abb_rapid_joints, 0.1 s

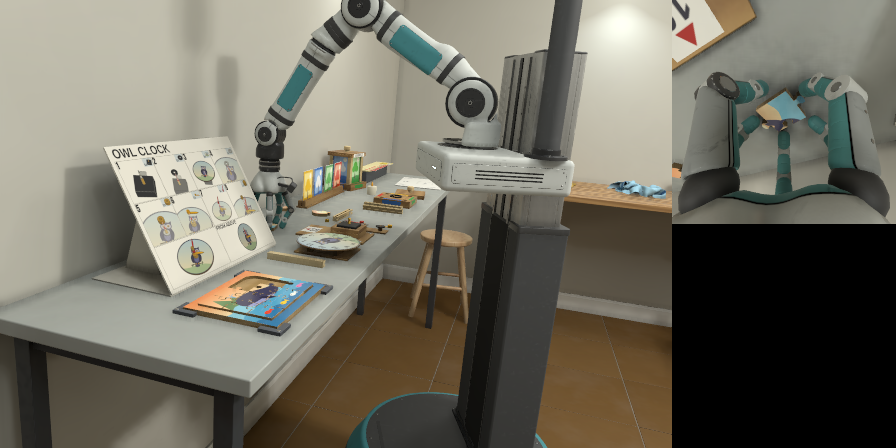R joints 20 47 101 0 31 -10, 559 -179 19, 0 0 -100, 99 -17 0, 67, tips 0 -42 146, 39 -13 147, 24 34 147, -24 33 147, -40 -13 147. Torso joints 720. Base. Camera 438 1345 388, -5 -97 -23, -100 3 6
MoveAbsJ [19.8,47.4,101.4,0.2,31.2,-10.2], vmax, fine, tool0;
g_MoveTo 67.1;
Set_thumb [0.0,-41.7,146.3];
Set_index [39.1,-12.9,147.0];
Set_middle [24.3,33.6,146.6];
Set_ring [-24.4,33.5,146.9];
Set_little [-39.7,-12.8,146.8];
Set_torso [719.6];
Set_base [0.0,0.0,0.0];

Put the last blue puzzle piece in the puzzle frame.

MoveAbsJ [19.9,47.9,101.3,0.2,30.8,-10.3], vmax, fine, tool0;
g_MoveTo 66.7;
Set_index [39.2,-12.9,147.0];
Set_middle [24.3,33.7,146.5];
Set_ring [-24.1,33.2,146.8];
Set_little [-39.8,-12.8,146.7];
